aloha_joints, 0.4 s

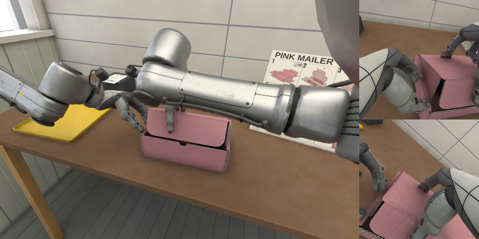R joints 50 36 -73 116 20 -84 82, 579 -41 115, 0 -1 -100, 99 12 0, 104, tips 8 -15 131, 26 112 135, 7 113 136, -11 43 71. L joints 48 51 -91 118 -6 -50 147, 545 45 91, 9 -67 -73, -97 -24 10, 44, tips 14 -20 134, 24 -81 135, 7 -81 135, -11 -44 72. Torso joints 799. Base. Camera 122 -234 411, 79 31 -52, 38 -92 3
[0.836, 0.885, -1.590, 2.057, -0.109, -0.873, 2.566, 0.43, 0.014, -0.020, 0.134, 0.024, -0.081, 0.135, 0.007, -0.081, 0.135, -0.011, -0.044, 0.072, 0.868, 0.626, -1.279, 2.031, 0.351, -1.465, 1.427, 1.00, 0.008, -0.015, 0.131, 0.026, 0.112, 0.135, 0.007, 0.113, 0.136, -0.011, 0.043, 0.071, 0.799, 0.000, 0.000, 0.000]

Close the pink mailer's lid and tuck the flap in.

[0.832, 0.867, -1.597, 2.037, -0.098, -0.880, 2.568, 0.45, 0.014, -0.020, 0.135, 0.022, -0.082, 0.136, 0.007, -0.081, 0.135, -0.011, -0.044, 0.072, 0.811, 0.621, -1.320, 2.008, 0.172, -1.411, 1.462, 0.94, 0.010, -0.003, 0.135, 0.026, 0.112, 0.135, 0.007, 0.113, 0.135, -0.011, 0.043, 0.071, 0.798, 0.000, 0.000, 0.000]
